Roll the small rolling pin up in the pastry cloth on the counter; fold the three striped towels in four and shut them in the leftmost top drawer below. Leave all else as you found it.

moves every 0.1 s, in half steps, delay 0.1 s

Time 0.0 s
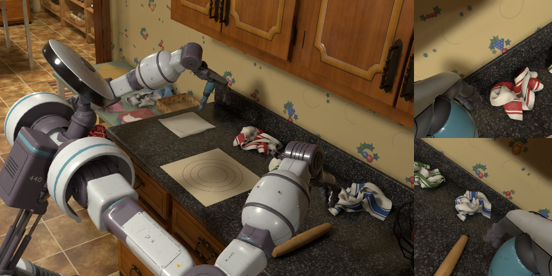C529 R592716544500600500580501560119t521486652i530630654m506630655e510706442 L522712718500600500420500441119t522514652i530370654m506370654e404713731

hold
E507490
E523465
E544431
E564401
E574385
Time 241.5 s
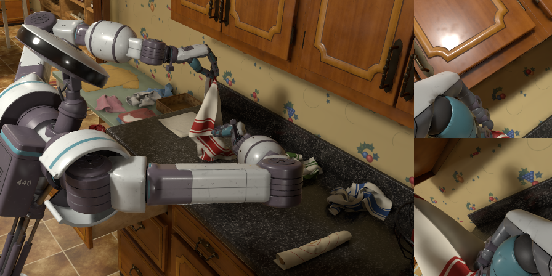C529 R523723672426534558562500578000t520549653i530561655m505558653e557673511 L516663679558577527431564468000t524450654i533434655m507441653e356637695

hold
hold
hold
hold
R507492488499502494500 L500498497
R512484474498504489500 L498496493
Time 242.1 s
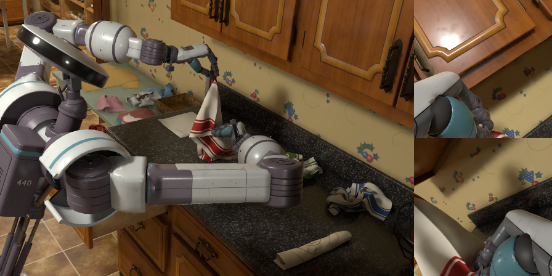C529 R523723672427535558562500578000t520550653i530561655m505558653e557673511 L516663679558577527431564468000t524450654i533434655m507441653e356637695

R517474463496506485500 L497494488500502500500
R517472458496506482500 L498494486
R518468456496504482500 L498494486
R518472456494504481500 L497496488500500503500
R520468453495506479500e499466447 L498494489
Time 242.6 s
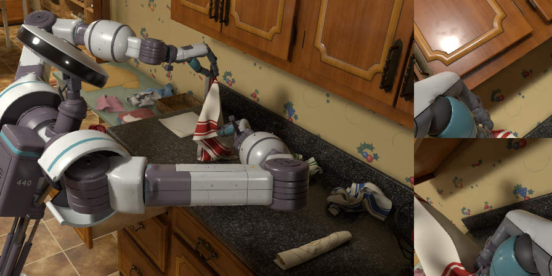C529 R528717662435546561565493575000t520549653i530561654m505558653e558667501 L515662676559577527430564468000t524450654i533434655m507441653e356636695

R519466451495506476500e498470446 L500494487
R519464447495506476500e495462446 L499494484500502500500
R519458447495508476500 L498492483
R519460447493508475500 L495494484
R518456449493508475500 L495494484499500502500
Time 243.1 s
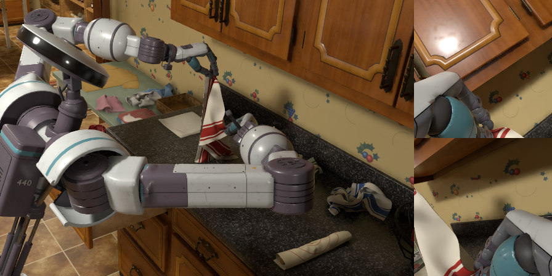C529 R534708649450561562568482571000t520550652i530561655m505558653e557659487 L515660673558577526429564469000t524450654i533434655m507441653e357635695

R519454447492508474500 L498492483
R519454444493508472500 L498492483499502502500
R518450446493508472500 L498492483
R515450449493508472500 L498492483
R513446452493508472500 L498492483
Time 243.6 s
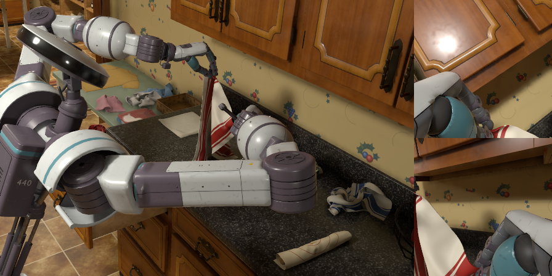C529 R539698636469572562568471568000t520550652i530561655m505558653e553647473 L514659669558578525429563469000t524450654i533434655m507441653e357633694

R511444456493508472500 L498492483500502500500
R511442456493508472500 L496492482
R508442459492508474500 L496492482
R509440462492508474500 L496492482
R506440465493508475500 L498492483499502502500e503498500
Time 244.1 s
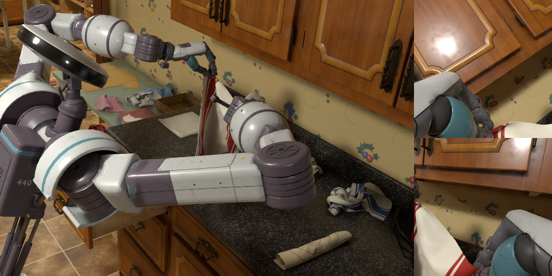C529 R544683623494581559564458564000t520550652i530561655m505559653e547636462 L513656664558578525428563470000t524450654i533434655m507441653e358631693

R505442466493508475500 L498494486
R503446470493508475500 L498494486
R503444472493508475500e481470481 L498494486
R502446474495508476500e484476481 L498494486
R502448474494506478500e484476485 L498494486
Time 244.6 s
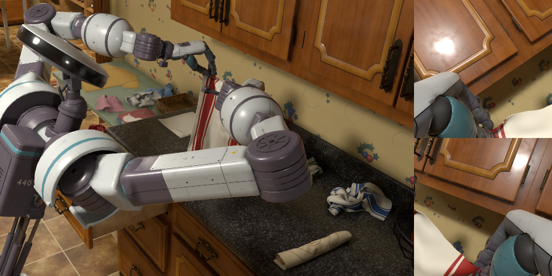C529 R546669616514582555558448563000t520550652i530561655m505559653e542627456 L512655660558578524428562470000t524450654i533434655m507441653e359629693

R499452477494506481500 L498494486500502503500
R500454480494506481500 L497494488
R499458484496506482500 L498496489
R498460486496506482500 L497496490
R500464487496506485500 L499496492
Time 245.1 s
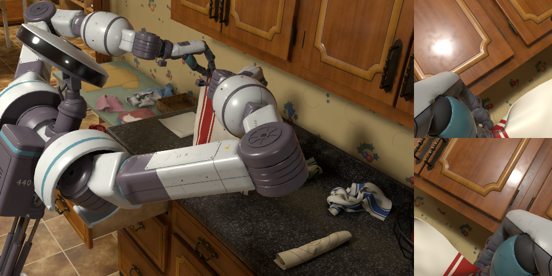C529 R547656610533580550551440562000t519550652i530561655m505559653e538621452 L512653657557579523427561471000t524450654i533434655m507441653e359627692

R499478492
L500498497
hold
hold
hold
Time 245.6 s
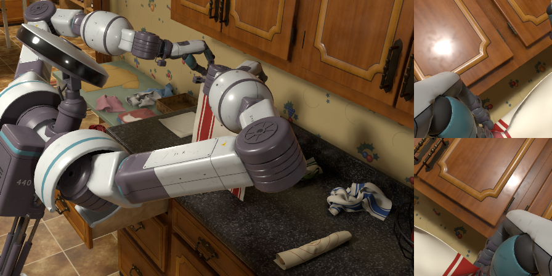C529 R547652608538579548549439562000t519550652i530561655m505559653e536618452 L511653656557579523427561471000t524450654i533434655m507441653e360626692

hold
R501498498
hold
hold
hold
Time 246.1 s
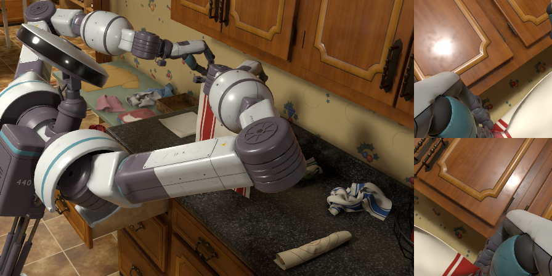C529 R547652608538579548549439562000t519550652i530561655m505559653e536618451 L511653656557579523427561471000t524450654i533434655m507441653e360626692

hold
R498500499
hold
hold
hold
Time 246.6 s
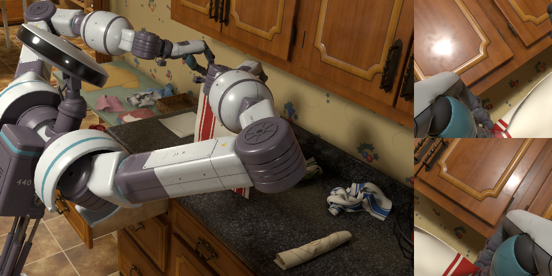C529 R547652608538579548549439562000t519550652i530561655m505559653e536618451 L511653656557579523427561471000t524450654i533434655m507441653e360626692

hold
hold
hold
hold
hold
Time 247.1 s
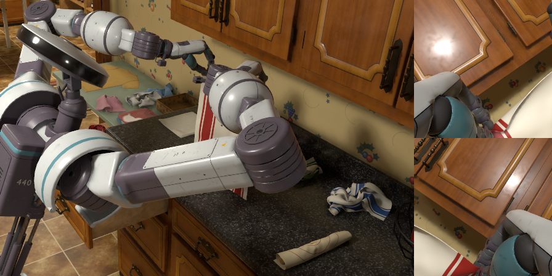C529 R547652608538579548549439562000t519550652i530561655m505559653e536618451 L511653656557579523427561471000t524450654i533434655m507441653e360626692

hold
hold
hold
hold
hold
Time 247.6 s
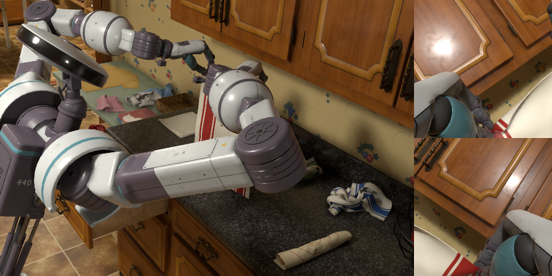C529 R547652608538579548549439562000t519550652i530561655m505559653e536618451 L511653656557579523427561471000t524450654i533434655m507441653e360626692

hold
hold
hold
hold
hold
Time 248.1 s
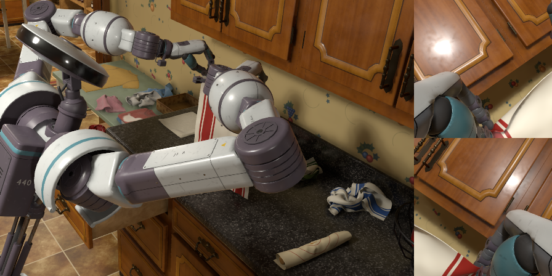C529 R547652608538579548549439562000t519550652i530561655m505559653e536618451 L511653656557579523427561471000t524450654i533434655m507441653e360626692

hold
hold
hold
hold
hold
